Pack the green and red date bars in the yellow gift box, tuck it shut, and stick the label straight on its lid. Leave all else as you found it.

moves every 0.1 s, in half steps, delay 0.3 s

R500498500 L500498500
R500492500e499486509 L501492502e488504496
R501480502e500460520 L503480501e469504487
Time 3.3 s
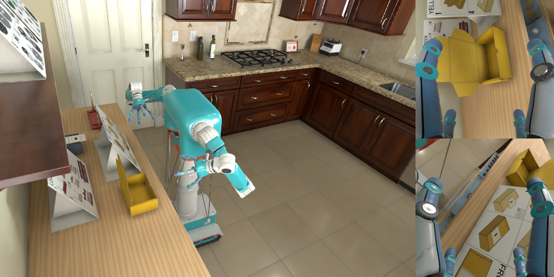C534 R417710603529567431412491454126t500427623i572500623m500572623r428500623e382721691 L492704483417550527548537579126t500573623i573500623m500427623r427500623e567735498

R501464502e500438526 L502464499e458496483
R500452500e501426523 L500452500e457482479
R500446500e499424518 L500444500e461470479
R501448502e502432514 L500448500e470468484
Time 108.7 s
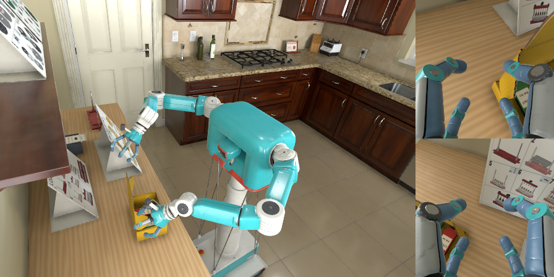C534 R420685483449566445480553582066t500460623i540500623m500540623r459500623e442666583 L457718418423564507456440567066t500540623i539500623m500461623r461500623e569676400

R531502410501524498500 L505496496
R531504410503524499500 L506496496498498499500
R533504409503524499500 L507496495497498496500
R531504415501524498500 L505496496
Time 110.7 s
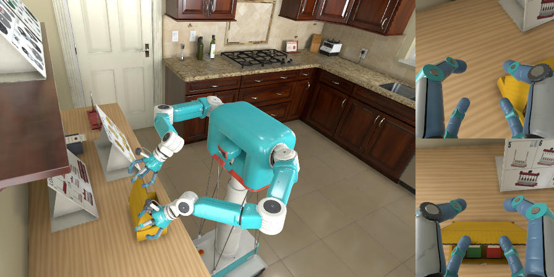C534 R448694453438574472519548585064t500460623i540500623m500538623r463500622e460665536 L459717416426567503452444567066t500540623i539500623m500461623r461500623e569675399

R516558508r494500501
R504562505
R496556500504500497500m500499500
R493540501503500495500
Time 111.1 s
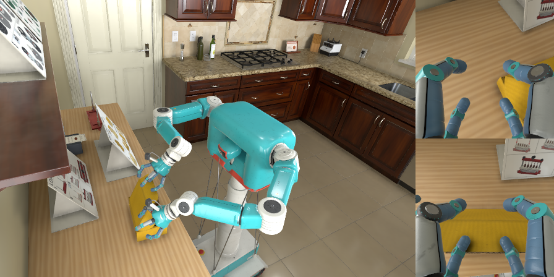C534 R455704456439574472520548586067t500460623i540500623m500541623r461500624e459670537 L459717416426567503452444567066t500540623i539500623m500461623r461500623e569674399

R501486507500500500500
R509432518498496508500r494500500
R500410536496484512500
R483420554496476512500
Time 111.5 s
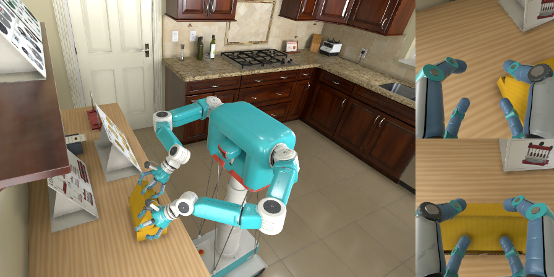C534 R454709456440576473520547586066t500460623i540500623m500540623r460500624e459673537 L459717416426567503452444567066t500540623i539500623m500461623r461500623e569675399

R462448573495474509500r501500500
R451480583495476506500r504500500
R444498586495478504500
R443506588498480504500
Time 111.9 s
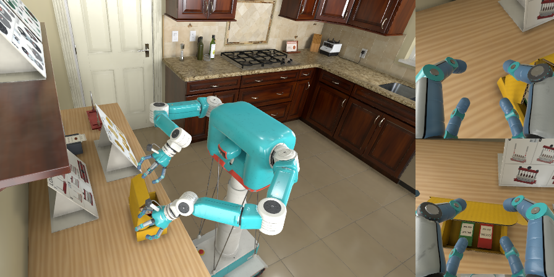C534 R450693467439569461503551586066t500460623i540500623m500540623r456500624e450665551 L459717416426567503452444567066t500540623i539500623m500461623r461500623e570674399

R442514582496482503500
R440528573497482501500
R442552547498484499500
R447572520497486496500
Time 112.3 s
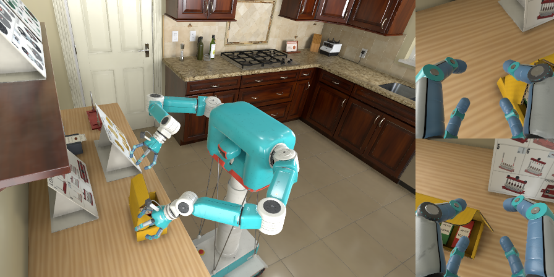C534 R438695485444566449488554583066t500460623i540500623m500540623r460500624e442668579 L459717416426567503452444567066t500540623i539500623m500461623r461500623e570674399

R452584498497490492500
R459584488499492493500
R479552489
R495514497
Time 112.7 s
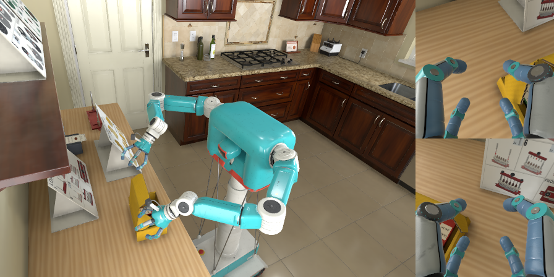C534 R425709491451566443481556581066t500460623i540500623m500540623r460500624e443676593 L459717416426567503452444567066t500540623i539500623m500461623r461500623e570674399

R502496501498500499500
hold
hold
hold
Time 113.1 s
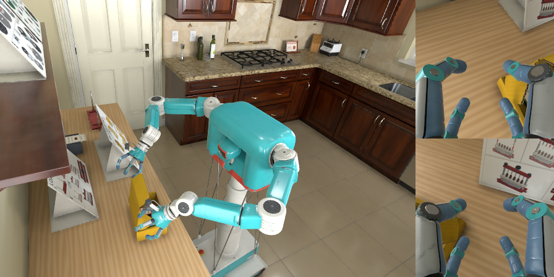C534 R422716489454567442480556580066t500460623i540500623m500540623r460500624e443680593 L459717416426567503452444567066t500540623i539500623m500461623r461500623e570674399

hold
hold
R504494502
hold
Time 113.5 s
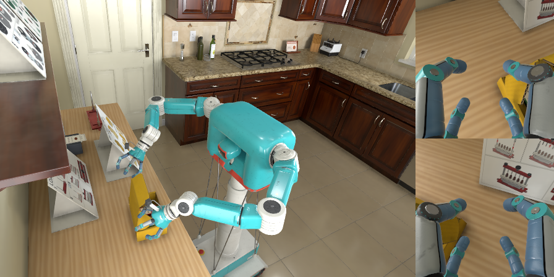C534 R422716489454567441480557580066t500460623i540500623m500540623r460500624e443680593 L459717416426567503452444567066t500540623i539500623m500461623r461500623e570674399

R502496501
hold
hold
R504496479502502496500 L487496507502502496500
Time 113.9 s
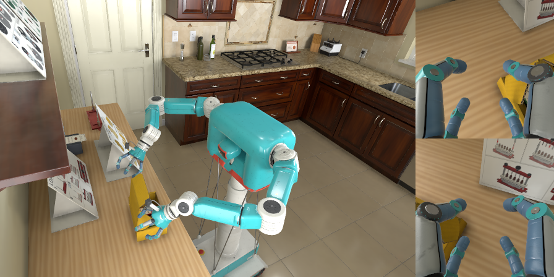C534 R422716489454567441480557580066t500460623i540500623m500540623r460500624e443680593 L459717416426567503452444567066t500540623i539500623m500461623r461500623e570674399

R509496462502504492500 L474496516504502493500
R516500465499506493500 L476498521505500496500
R525500477498506495500 L489500526505498498500
R531498480497506496500 L495498527505496498500
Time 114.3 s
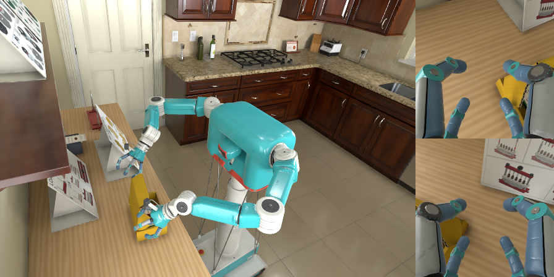C534 R423716485455569443483556581066t500460623i540500623m500540623r460500624e443680588 L456717417428569505451444567066t500540623i539500623m500461623r461500623e566674401

R527498478497504496500r500500499 L495496527
R519496476502502496500 L492492525502498496500r499500501
R516492474505502496500 L491492527501498494500
R523500482504502493500t500495501 L499500529503498495500t500505501
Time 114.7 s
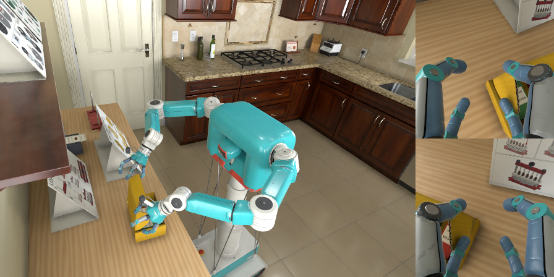C534 R428717480455569444488558581066t500461623i540500623m500540623r461500623e443682582 L454718422429570506449443564065t500539623i539500623m500461623r461500623e563675403

R531512491500502491500t500490502 L511512526505498496500t500510502
R538522500497498496500t500485503 L522522527504502500500t500515503
R539528502495492502500t500482503 L524526528502506505500t500517503
R538534500493490505500t500480503r499500501 L524530528503508508500t500519503
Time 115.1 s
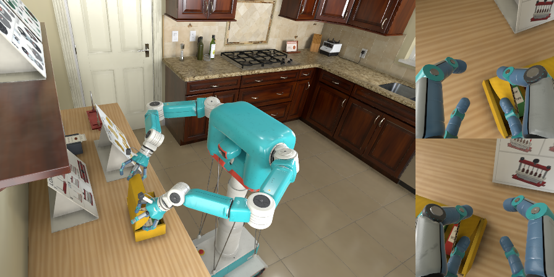C534 R431716478456572446494558582055t500472620i540500623m500540623r461500623e443682578 L455717424431572505445443561055t500529621i539500623m500461623r460500624e562674403

R538536500493490505500t500478503 L521534529502508510500t500520502r500500499e522520491
R538542497495490506500t500477503r498500501 L518540530499510511500t500520502
R529540497495492509500t500481501 L516538522497508510500
R523536507495494509500t500494500i498500500m500498500r501500500 L522534509497504510500t500503500
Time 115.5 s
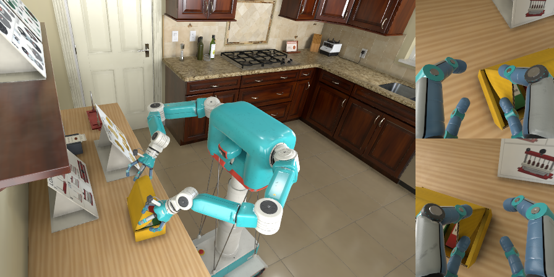C534 R438721481457566439489563577062t500465622i540500623m500540623r462500623e444688584 L461723428426567509451437561064t500538623i539500623m500461623r461500623e569678400

R520530510494496508500t500510500i492500499m500491499r507500499 L520528508496504512500t500497500
R512518506496498507500t500519499i485500497m500485497r514500497 L512518506t500494500r497500501
Rt500520498i484500496m500483496r516500496 L504506502t500492500
Lt500492500r497500501
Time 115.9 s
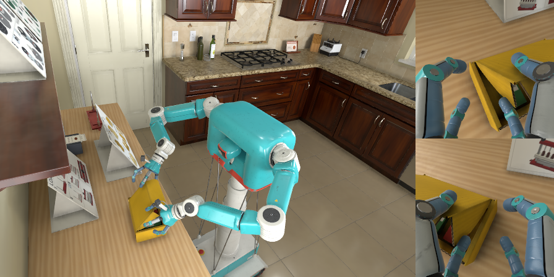C534 R443730481456561434482566573077t500448624i538500623m500538623r464500623e446695585 L465731431421561512459435564077t500551624i539500623m500461623r462500622e573685399

Rt500511498i493500499r508500499 Lt500493499
Ri498500501m500498501r502500501
Rt500505500i501500502m500501502r499500502 Lt500496499
Rt500502500i504500502m500504502r496500502 Lt500496500
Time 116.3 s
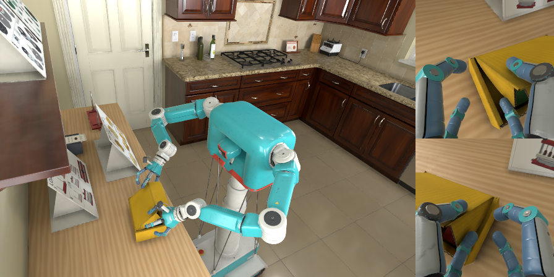C534 R443730481455560434480566573045t500464623i523500619m500522620r479500619e446696585 L465732431421560512460435564069t500543624i539500623m500461623r460500623e574686399

Ri504500502m500504501r495500502 L501496498490508497500
R501498503t500501500i504500501m500504501 L501494494481516493500
R496474507509496505500i503500501m500503501r495500501e490466497 L502494492481514493500
R491444513520492513500i501500501r498500501 L502496496486508497500r500500499
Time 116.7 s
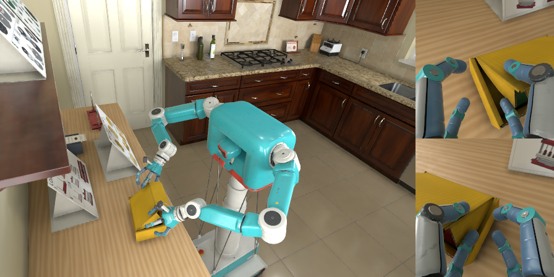C534 R443730481455560434480565573046t500466623i525500622m500524622r478500621e446696586 L465732431422561512461437567066t500540623i539500623m500461623r459500624e573685399

R496420512526494516500t500497500i511500501m500511501r487500501 L503496499491504500500r501500499
R506412505526500511500t500494501i513500501m500513501r486500501 L502496501494504499500
R524414488518514505500i511500500 L500496500492504498500t500497499
R544424471508526497500t500497500 L500498500492504498500
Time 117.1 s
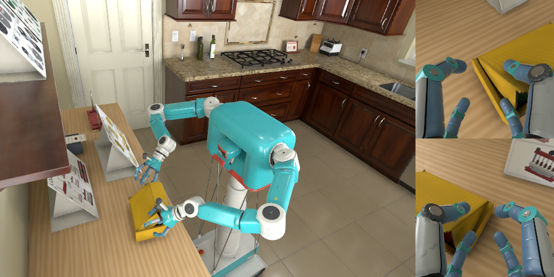C534 R442721484453564440473554580050t500466623i529500623m500529623r473500623e443685584 L465731430424565511465446576067t500540623i539500623m500461623r459500623e572681399

R555448454502532492500e519472393 L501498498493504501500t500497499
R559472443500534491500e531480383 L501496498493504501500t500497500
R562494433502536492500e545488377 L500496500492504498500r500500501
R564506427502534492500e558480379 L500496500492504498500
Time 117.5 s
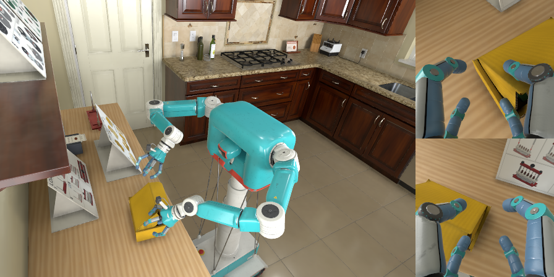C534 R450706478445570454487548587065t500461623i539500623m500539623r461500623e445675566 L464731430425566510467450580066t500540623i539500623m500461623r460500623e571679399

R563512427500532491500e563466391 L501496498491504500500
R562514428499532493500e574478396 L501498498493504501500
R543506452500522496500e554494434 L501496498496504500500
R518498482
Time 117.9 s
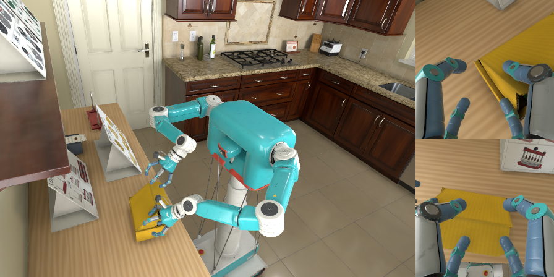C534 R463707463441575470514546588066t500461623i539500623m500539623r461500623e457670540 L464730429426566508469456584065t500539623i539500623m500461623r460500623e570678399

R502500501
Lt500499500
hold
R500512500 Lt500501500
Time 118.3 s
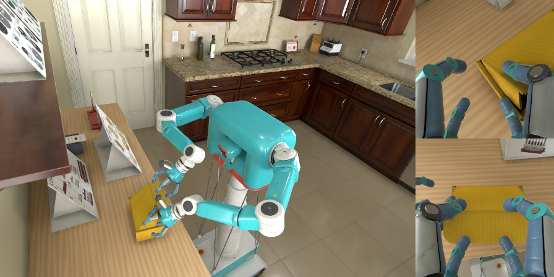C534 R469709457440576476524545586066t500461623i539500623m500539623r461500623e464669531 L464730429426567508471457586064t500537623i539500623m500461623r460500624e570677400

R496532503 Lt500501500
R497542501
R498540499498498499500 L500498500t500502500
R500528500 L477502493497510496500
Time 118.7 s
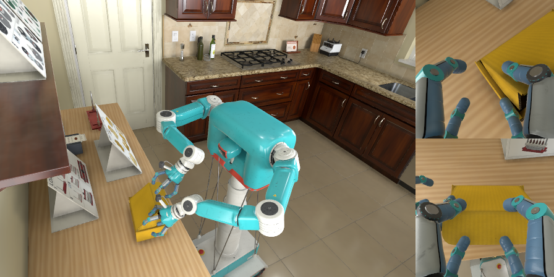C534 R468713457440576476524545586066t500461623i539500623m500539623r461500623e464671531 L464730429426567508471457585064t500538623i539500623m500461623r460500624e570677400

R499512502500500500500 L446506479492522494500
R499504502r498500500 L428514470491524491500
R499502502 L430528471496522487500
Rr498500500 L444538482498518486500
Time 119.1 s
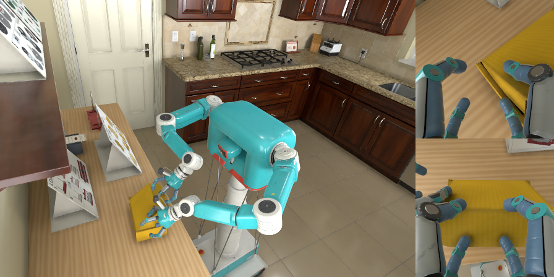C534 R468719456441577475523546586066t500461623i539500623m500539623r462500623e463674532 L458731427428569512476460589066t500540623i539500623m500461623r460500624e564675402

R499502502 L463546490497514487500
R500502500r497500501 L484546496497508492500
R500502500 L503542504
R495508497501500498500 L506522505
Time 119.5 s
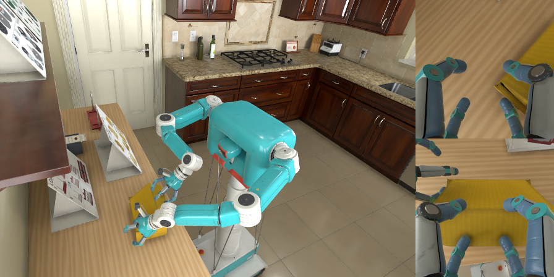C534 R468720456441577475523546586066t500461623i539500623m500539623r461500623e463675532 L445740422438576519485464592066t500540623i539500623m500461623r460500624e549682413

R487516495502500496500 L505506503
R480522494503500495500
R481524493503500495500 Lr500500499
R485526494503500495500
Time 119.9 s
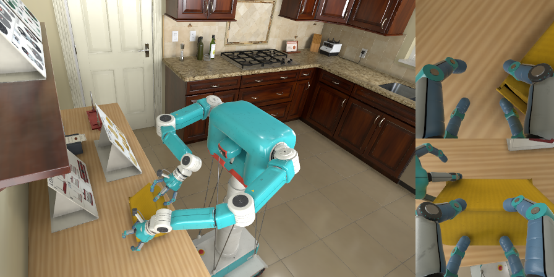C534 R466722456442578476524545586066t500461623i539500623m500539623r461500623e463676532 L445745422438576519485465592066t500540623i539500623m500461623r460500623e548686414

R490528497503500495500
R496530500503500495500
R500530500503500495500 Lt500499500
R504530502503500490500
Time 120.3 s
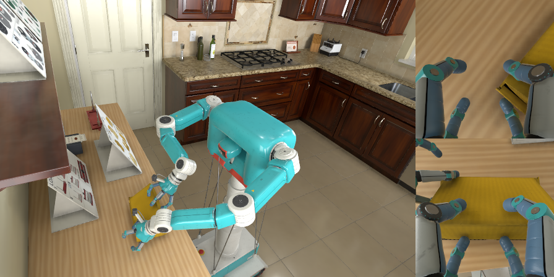C534 R463728454446581478526541587066t500461623i539500623m500540623r459500624e463679532 L445746422438576519485465592066t500540623i539500623m500461623r460500623e548686414

R504530502504500488500r501500499 Lr500500501
R511520505505500491500r502500499 L503504504498502499500
R521510511504500493500m500497499
R529508513503500495500
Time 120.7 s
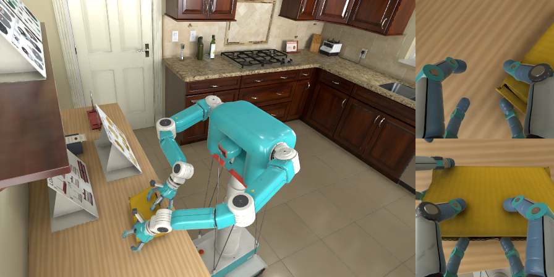C534 R464734455451585480529538588069t500460623i540500623m500542623r458500624e464682533 L445746422438576519485465592066t500540623i539500623m500461623r460500623e548686414

R529512513504500493500m500499500
R522520509i498500500
R515528506t500502500r499500501
R510530503i497500500
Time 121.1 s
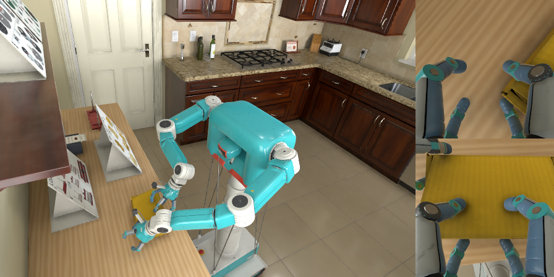C534 R469737457455588482531534589067t500459623i541500623m500539623r461500622e464684533 L446747423439577520486465593065t500539623i539500623m500461623r460500623e548686415

R508526502
R507518504t500503500i497500500
Lt500501500
Ri497500500
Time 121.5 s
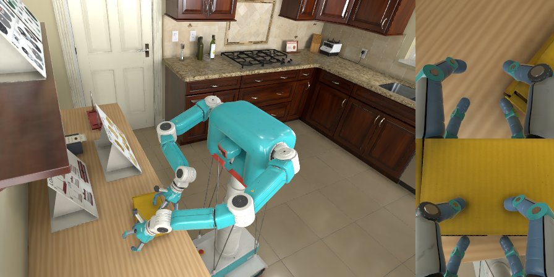C534 R471743457456588482531534589067t500459623i541500623m500540623r460500623e465687533 L445746423439577519486465593065t500539623i539500623m500461623r460500623e548686415

hold
R502500501 L503496499
R504488502t500503500 L501474498
R506472505t500505500i496500500m500497500r503500500 L498448495t500498500i498500500m500502500r503500500
R502442514499498502500t500510500i490500500m500489500r511500500 L508436497501498503500t500489500i490500500m500510500r510500500
R496416525498498504500t500513500i488500500m500488500r512500500 L522440505503496504500t500497500i495500500m500505500r505500499
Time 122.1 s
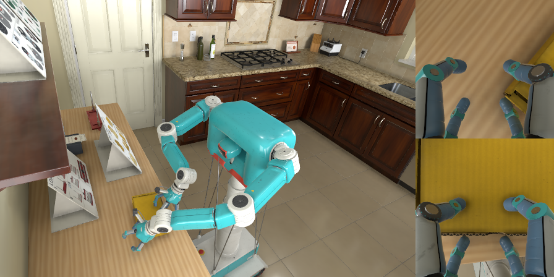C534 R471744458456588482531534589067t500460623i540500623m500540623r460500623e465688533 L446746422439577519486465593066t500540623i539500623m500461623r460500623e549685414

R481412542496496507500t500513500i488500500m500488500r512500500 L537450506504494505500t500499500i499500500m500501500r502500500
R467424560495494511500t500506500i489500500m500489500r512500500 L548460511506492505500t500498500i498500500m500502500r502500500
R458430568495494513500t500506500i495500500m500495500r506500500 L555466515508492506500t500493499i492500498m500508498r508500498
R458432568494494515500t500503500i495500500m500495500r506500500 L556466518508492506500t500499500i498500500m500502500r502500500
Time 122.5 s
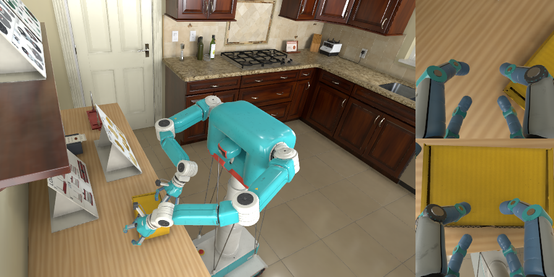C534 R470730461455587480529535589045t500472623i530500623m500530623r469500623e459679537 L448733422437575519484464592055t500534623i533500623m500466623r467500623e554676408

R461432568493492514500t500506498i494500498m500494498r506500498 L557466516507490508500t500499500i498500500m500502500r503500500
R460432569493492514500t500501500i498500500m500498500r502500500 L555466515507490508500t500495498i493500498m500507498r508500498
R457432570494492515500m500499500 L555466515508492506500t500499500i499500500m500501500r501500500
R459434567494494512500 L555466515508492506500t500496499i493500498m500507498r506500498
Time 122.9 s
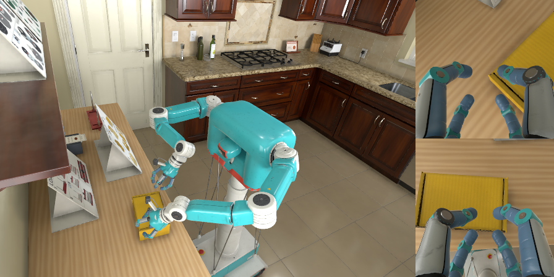C534 R461715476447581474520542588031t500479623i522500623m500523623r478500623e449671553 L460726425432571519480458589048t500531623i530500623m500470623r470500623e567669400

R459434567494494512500 L557466516508492506500t500502501i501500501m500499501r499500501
R458432568493492514500 L557466516508492506500t500496499i495500499m500505499r505500499
R460432569493492514500 L555468515505492507500t500501501i504500502m500496502r496500502
R457432570491494513500 L555466515507490508500r496500501
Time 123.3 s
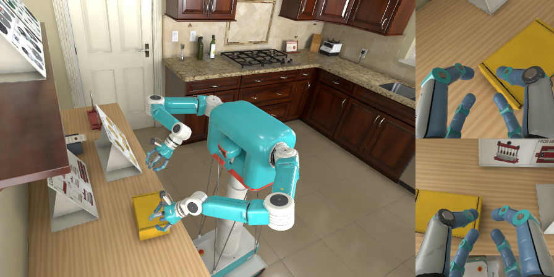C534 R451700491441573466510549587028t500479623i521500623m500521623r479500623e444663572 L472719428427566518477452584041t500528622i526500622m500474622r475500622e580665396

R458434568491492513500 L557466516508492506500i504500501
R459436567492492512500 L554468517508492506500
R473456547494496508500 L537476512
R491482518
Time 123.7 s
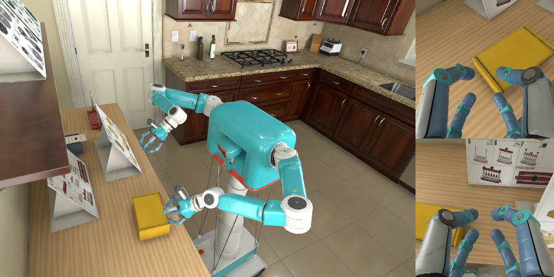C534 R441685506435563458499555583028t500479623i521500623m500521623r479500623e444656596 L484712431423561516474446580044t500529623i528500623m500472623r472500623e593664394

L501498498500500500500
R499498497
hold
hold
